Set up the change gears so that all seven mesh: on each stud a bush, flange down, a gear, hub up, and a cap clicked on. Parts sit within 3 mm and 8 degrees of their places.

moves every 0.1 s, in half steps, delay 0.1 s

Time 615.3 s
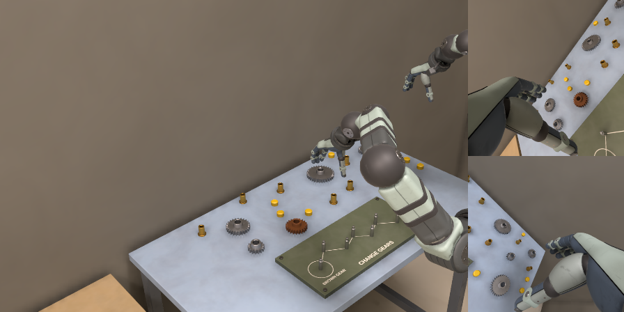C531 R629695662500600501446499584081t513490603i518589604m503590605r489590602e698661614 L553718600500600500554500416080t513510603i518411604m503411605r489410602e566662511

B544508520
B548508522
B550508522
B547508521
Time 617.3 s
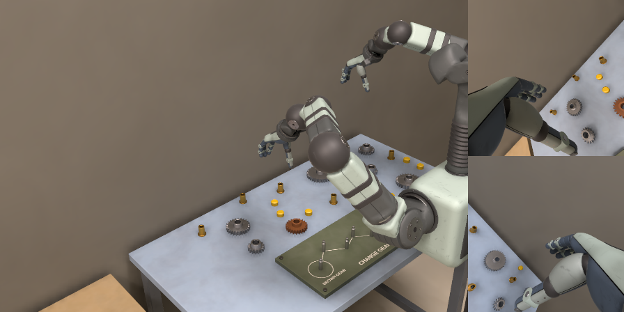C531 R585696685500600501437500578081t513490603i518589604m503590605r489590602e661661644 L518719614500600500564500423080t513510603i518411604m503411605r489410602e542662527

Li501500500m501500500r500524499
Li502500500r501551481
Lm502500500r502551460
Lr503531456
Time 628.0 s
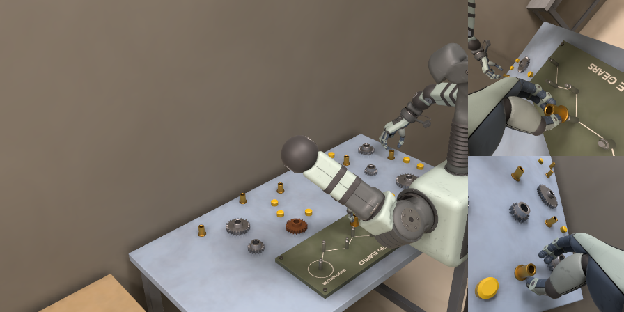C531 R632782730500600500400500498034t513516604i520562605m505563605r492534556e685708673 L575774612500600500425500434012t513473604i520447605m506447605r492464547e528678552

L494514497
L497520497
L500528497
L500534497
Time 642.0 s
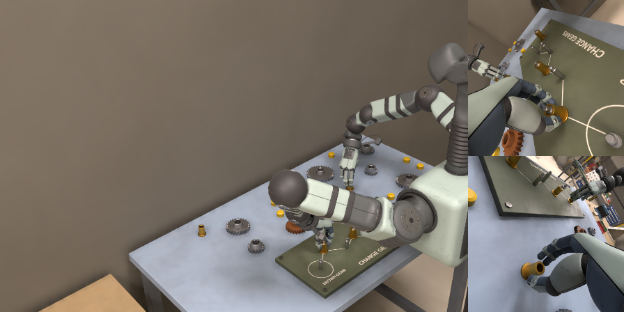C531 R584788682500600500459500409026t513520604i520558605m506558605r492534556e644705670 L549786596503600499430501429015t512474605i520446606m505446605r492464547e520688531

R501500499500502500500t500504500i500495500m500495500 L499470513500498500500t500503500i500497500m500497500
Rt500504500i500495500m500495500 L493466529500494500500t500507499i499493499m500493500r500501502
R504500498500504500500t500504500i500495500m500495500 L486474557500486500500t501509499i500492499m500491500r500501504
Rt500499500i500494500m500499500 L479486583500480500500t501507500i500494500m500494500r500500505
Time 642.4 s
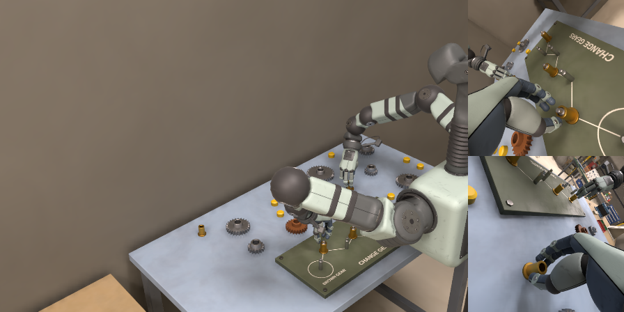C531 R584789682500600500458500409016t513523604i520552606m506552605r492534556e643706670 L548780599503600499431501427021t512477605i520443606m505443605r492464547e521685530

R503500500500502500500t500503499i499498499m500499499 L474496601500478500500r500501505
R501498501500502500500t500508498i499498499m500497499r500500499 L471498608500476500500r500501504
R501490499t501512497i499497498m499496498r500500497 L471500611500474503500r500501503
R501480496t501509498i499497499 L472500609500474503500e509522580
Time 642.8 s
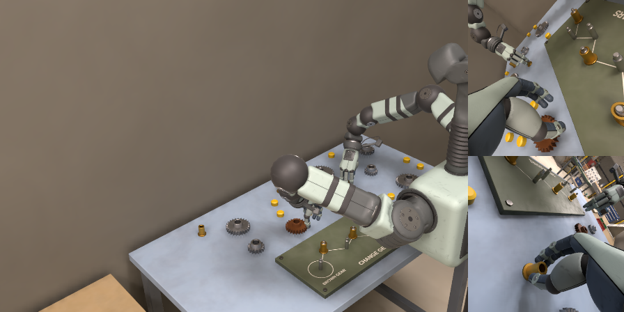C531 R585789683500600500456500410015t513523604i520550606m506551605r492534556e644706671 L542779619503600499443501418034t512484605i520437606m505437605r492466553e522686545

R503470484500502500500i499496498 L471500608501474501500r500500501
R504466469500504500500r500500498 L469500607501474501500r500500501
R504466450500504500500r500500498 L471500608503476503500
R506470433500504500500 L472500609501476501500
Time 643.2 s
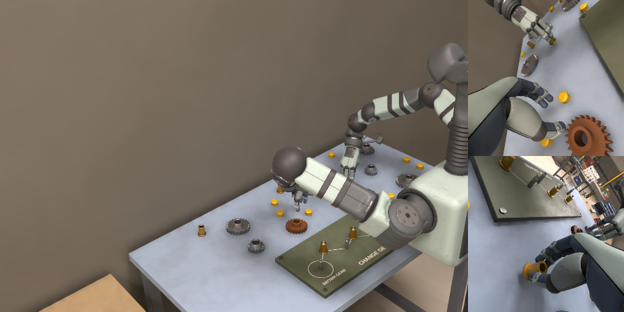C531 R585784680500600500455500411013t513525604i520550605m505551605r492534552e647702670 L535779642502600499460500409034t512484605i520437606m505437605r492466555e524690562

R507472415500506500500t500509498i499495499m500496499r500500498e538480502 L469500609501474501500
R507476402500508500500t500510497m500495498r500500498 L469502607500474503500
R507480393499508501500t500512497i499494499r500500498 L473502596500478503500
R508482389497508500500i499494498r500501498 L475504585501480501500
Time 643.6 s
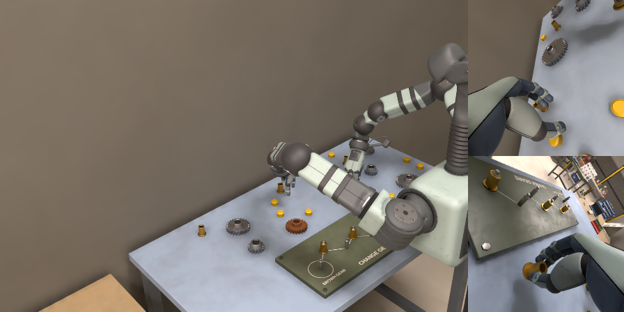C531 R586779663500600501451501413013t513525604i520550605m505551605r492534550e656696671 L528780665501600499477499403034t512484605i520437606m505437605r492466555e531698579

R508482389499508499500t501511497 L478506569503484503500
R508482389500506500500m500494498 L483510555503486503500
R507484391500506500500 L488512535501490501500
R507484393500508500500r500501499 L494512519501494501500
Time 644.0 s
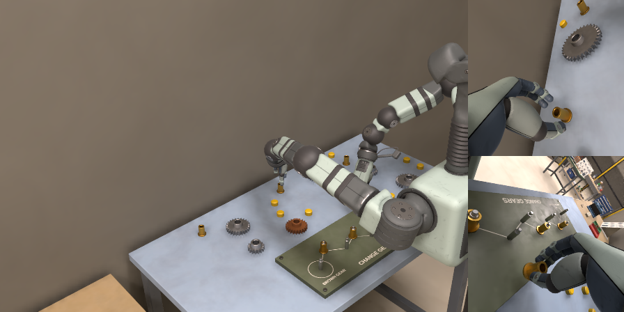C531 R588775641500600500446500416013t513525604i520550605m505551605r492535548e660693670 L523781681501600500489500401034t512484605i520437606m505437605r492466555e540709592

R506486403e484496497 L497506506
R507490415499506501500
R505494429
R504496445499504499500
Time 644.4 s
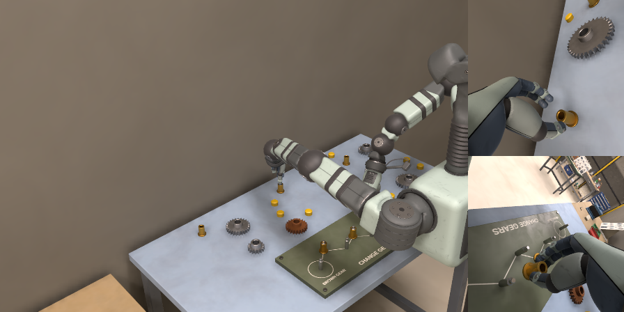C531 R590773621500600500442500419013t513525604i520550605m505550605r492536547e657691669 L522783684500600500491500400034t512484605i520437606m505437605r492466555e543714594

R502500459
R503504473500502500500
R502502486
hold
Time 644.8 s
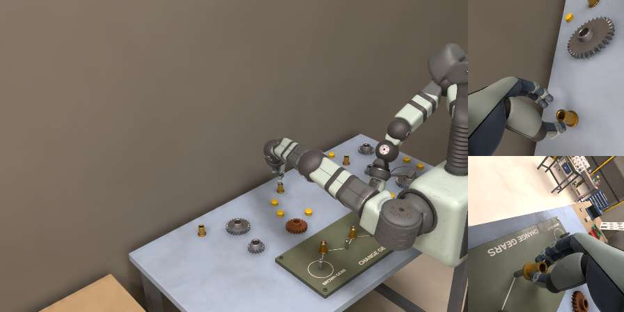C531 R590773612500600500440500420013t513525604i520550605m505550605r492536547e653691668 L522783684500600500491500400034t512484605i520437606m505437605r492466555e543714594

hold
hold
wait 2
R499500499 L501498493
hold
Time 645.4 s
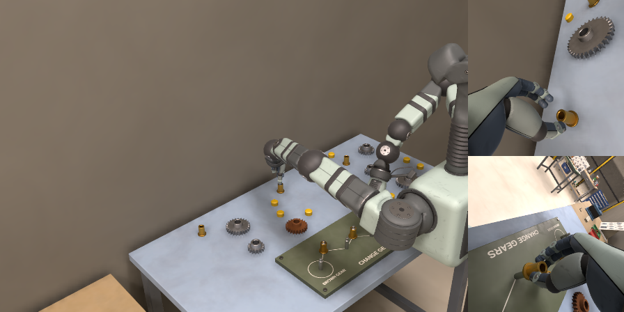C531 R590773612500600500440500420013t513525604i520550605m505550605r492536547e653691668 L522783684500600500491500400034t512484605i520437606m505437605r492466555e542714594

hold
hold
R500506497502500504500
R499514499505500507500
R500518497
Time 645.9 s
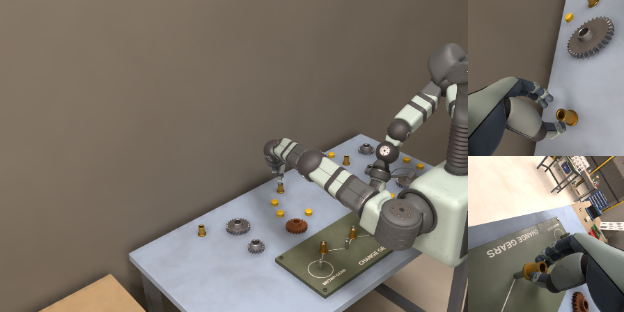C531 R590774612499600500440500420013t513525604i520550605m505550605r492536547e652691668 L522783684500600501491501400034t512484605i520437606m505437605r492466555e542713594

R500520497
R500526497501500501500
R501532499
R501532499
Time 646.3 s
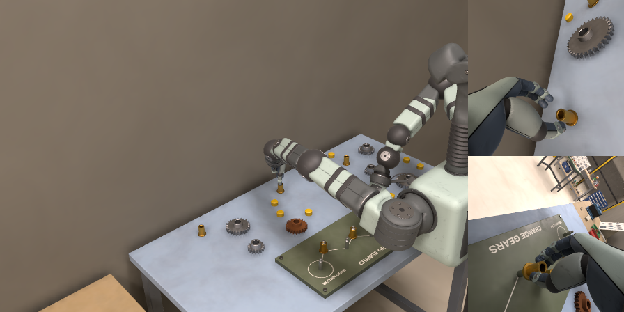C531 R589779612497600502440500420013t513525604i520550605m505550605r492536547e650694669 L522783684500600500491500400034t512484605i520437606m505437605r492466555e542714594

R501528499
R500520497t500511496r500501500
R501514499
R501508499
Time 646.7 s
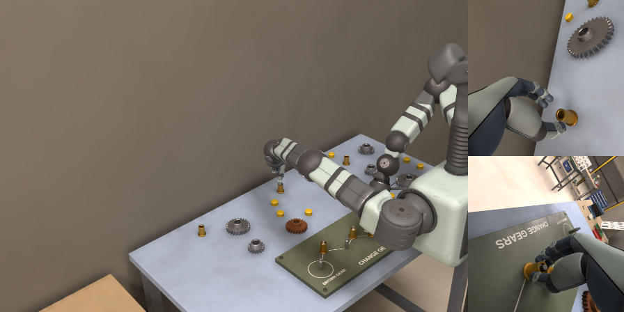C531 R589785612497600502440500420013t513525604i520550605m505550605r492536547e648698669 L522783684500600500491500400034t512484605i520437606m505437605r492466555e542714594

hold
hold
R501500499t500506499i500497499m500497499 L501514496t500496500i500504500m500503501
R501498499t501500500i500500501m500499500 L501530496t500494500i500506500m500504501
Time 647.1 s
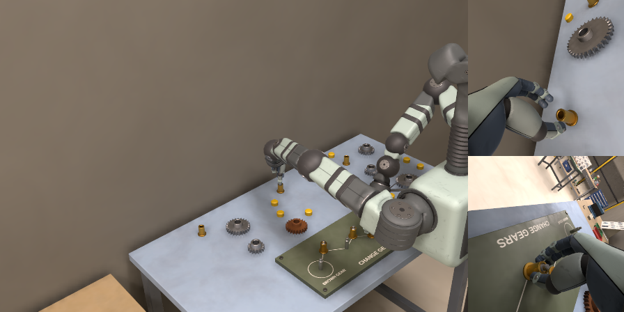C531 R589785612496600502440500420013t512525604i520550605m505550605r492536547e648698670 L522783684500600501491501400034t512484605i520437606m505437605r492466555e542714594

Rt500499500i500501500m500501500 L501532496m500505500
R501496499 L501524496t500495500i500506500m500506500
R501488499t500499500i500501500m500501500 L503512497t500495500i500506500m500506500
R501478499i500501500m500501500 L503506497i500506500m500505500
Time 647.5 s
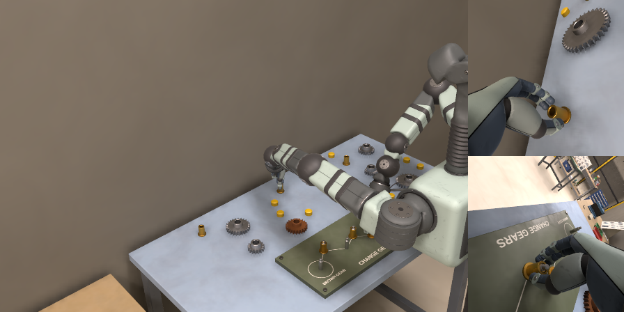C531 R589785612497600502440500420016t513523604i520551606m505552606r492536547e648698670 L522789683500600500491500400023t513478605i520443606m505442605r492466555e542718595

R502466507500504500500t500495500i500505500m500505500 Lt500496500i500506500m500506500
R501458523500506500500t500492500i500510499m500510499r500499504 Lm501506500
R501466552499512499500m500510499r500498505e551492508 L501498496500502500500t500500499i500501500m501506500
R500480581499516499500t500496500m500507500r500498506 Lt500495499i500503499m500501499
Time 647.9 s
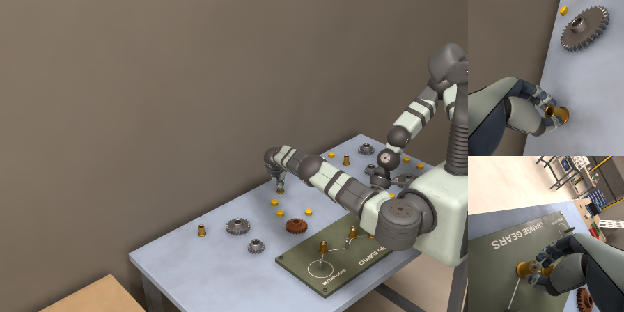C531 R590779614497600502438500421024t513519604i520556605m505556605r492536548e652694669 L522790683500600500491500400014t513476605i520448606m505448606r492466555e543718595

R501492600499520499500t500499500i500503500r500499504 L503500497500504500500t501489497i499505498m499502497r500500498
R500496610500520500500r500499503 L503498497t501486496i499506498m499503497
R500500610500522500500 L501490496t501488497r500500497
R500502610500522500500 L503480494500502500500
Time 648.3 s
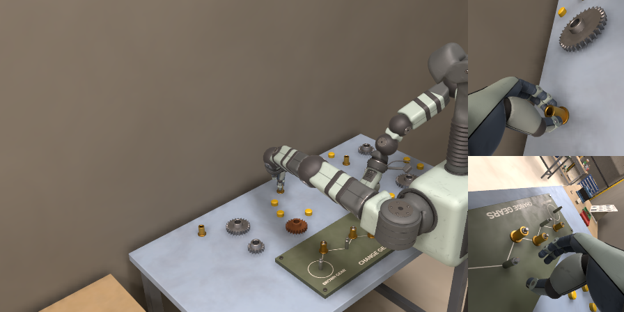C531 R589776634497600501428499430035t513516604i520562605m505563605r492534554e665695671 L522790683500600500489500401013t512475604i520449606m505449605r492466554e543719595

R499502612500522500500r500500501 L508468483500506500500m500505498r500500498
R499502612500522500500 L514464469500514500500i499506498r500500498
R500502610500522497500e510518507 L523464451500520500500
R500504610500522497500e500518506 L532472432500524500500t502488497i499507498r500500498
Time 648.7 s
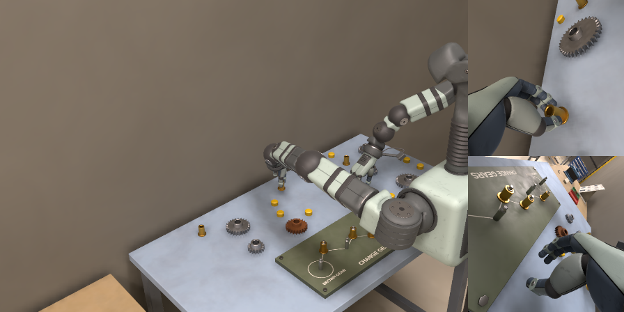C531 R589777658497600501418498442035t513516604i520563605m505563605r492534555e671697672 L524785681500600500484500401012t512474605i520449606m505449605r492466552e540712592

R500502610500522500500 L539476417500528500500t502487496r500500498e459442441
R500502610500522500500 L546480407500532500500
R500502610501522499500 L550482402500534500500r500499498
R500504610501522499500 L551486398499536499500
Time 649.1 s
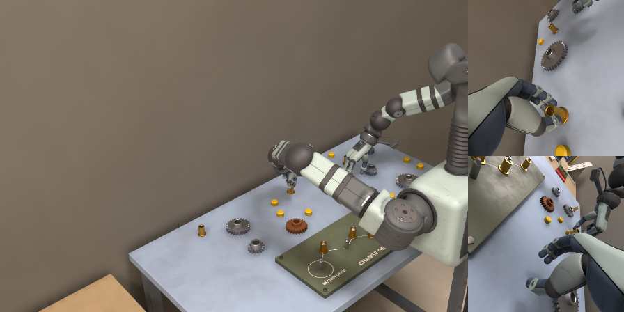C531 R588777681498600500410499456035t513516604i520563605m505563605r492534555e671700673 L532780666500600500465500406012t513474604i521449606m505449605r492466549e532699580

R500502610501522499500 L550488397499536499500
R502502606501522499500 L548488398499536499500
R500504596500520500500 L550488400499536499500i498508497r500499499e486470447
R500506584500516500500 L551490398499536499500e489474447
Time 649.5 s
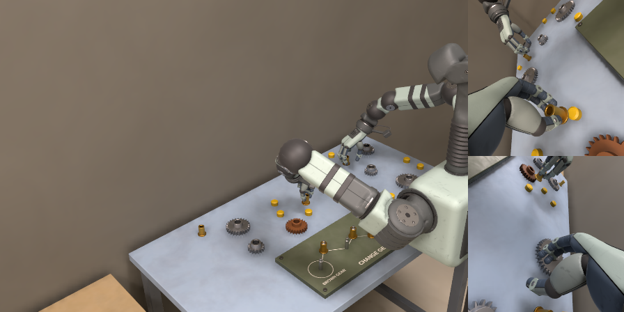C531 R588778705500600500404500471035t513516604i520563605m505563605r492534555e664704674 L543777645500600501443500418012t513474604i521449606m505449605r492465548e528688567

R501508568501514499500 L550490397500536500500e493474448
R502510555501512499500 L548488398499534501500e499474453
R502510537501508501500 L550488400499534501500
R501512520501506501500 L547490402499534499500
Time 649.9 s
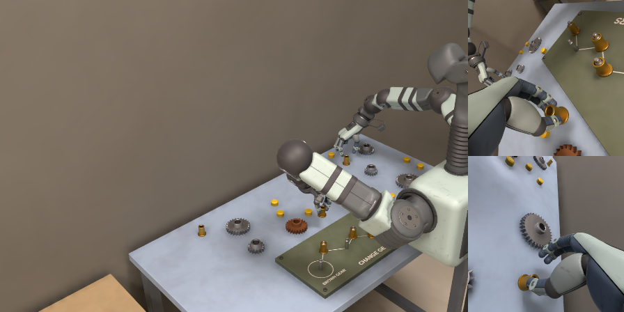C531 R588780721500600499402500481035t513516604i520563605m505563605r492534555e654711674 L553775624500600501424500435012t513474604i520449606m505449605r492464547e526682555

R502506507 L545492411499532499500
L540492423499528499500
L532496434499522501500
L525498448500518500500
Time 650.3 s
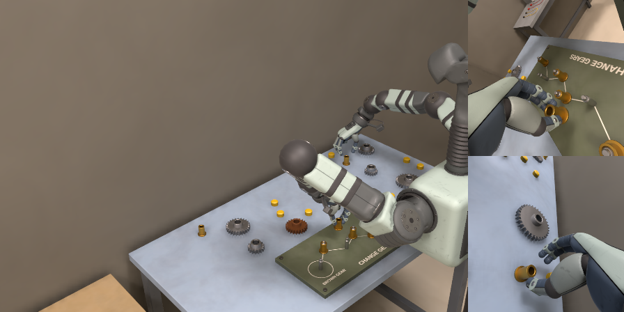C531 R588782724500600500401500484035t513516604i520563605m505563605r492534555e652714674 L563773606500600501411500454012t513474604i520449606m505449605r492464547e527677546

L518502462499512499500
L510506477499508499500
L505504488
hold
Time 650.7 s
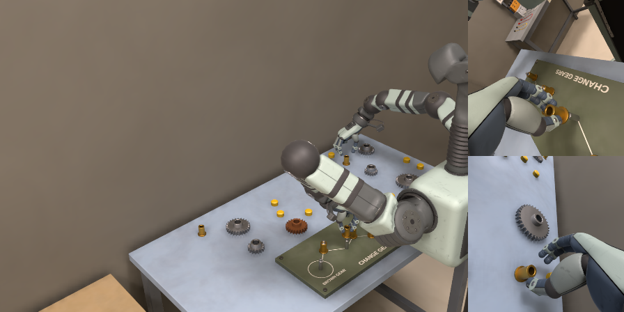C531 R588782724500600500401500484035t513516604i520563605m505563605r492534555e652714674 L567774598500600500407500463012t513474604i520449606m505449605r492464547e528676543

hold
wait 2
L501500499
L500500500
hold
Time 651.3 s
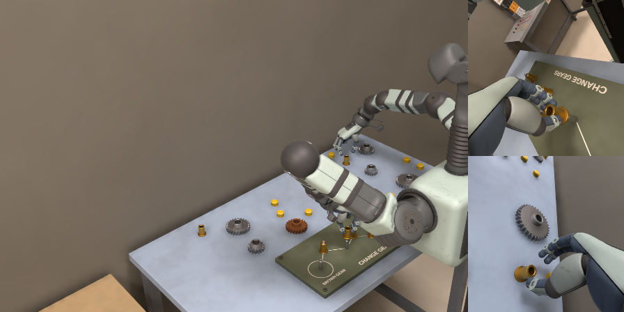C531 R588782724500600500401500484035t513516604i520563605m505563605r492534555e652714674 L567774598500600500407500463012t513474604i520449606m505449605r492464547e528676543

hold
hold
L503506500496500499500
L503512500493500496500
R503498497 L501516501
